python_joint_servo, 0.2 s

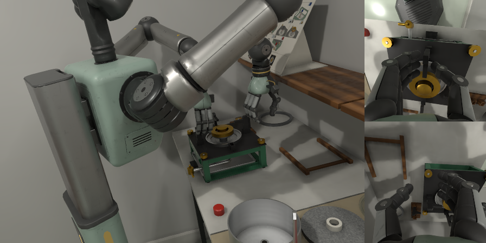R joints 127 27 -124 107 -66 27 1, 515 -148 1022, 0 0 -100, -96 26 1, 51, tips 0 -35 145, 23 33 146, 0 34 147, -23 33 147. L joints 113 22 -107 123 -67 21 78, 374 41 969, -14 -6 -99, 39 91 -11, 20, tips 0 20 145, 23 -18 147, 0 -17 147, -23 -17 147. Torso joints 718. Base. Camera -219 -819 1448, 47 79 -38, 81 -56 -17
right.servo_j([2.219, 0.469, -2.158, 1.864, -1.151, 0.473, 0.022])
right.gripper.move(0.051)
right.move_thumb(0.000, -0.035, 0.145)
right.move_index(0.023, 0.033, 0.146)
right.move_middle(0.000, 0.034, 0.147)
right.move_ring(-0.023, 0.033, 0.147)
left.servo_j([1.968, 0.381, -1.863, 2.141, -1.166, 0.358, 1.361])
left.gripper.move(0.020)
left.move_thumb(0.000, 0.020, 0.145)
left.move_index(0.023, -0.018, 0.147)
left.move_middle(0.000, -0.017, 0.147)
left.move_ring(-0.023, -0.017, 0.147)
torso.move(0.718)
base.move(0.000, 0.000, 0.000)

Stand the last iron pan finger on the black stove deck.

right.gripper.move(0.052)
right.move_index(0.023, 0.033, 0.147)
right.move_ring(-0.023, 0.034, 0.146)
left.servo_j([1.977, 0.392, -1.860, 2.144, -1.172, 0.369, 1.355])
left.move_middle(0.000, -0.018, 0.147)
left.move_ring(-0.023, -0.018, 0.147)
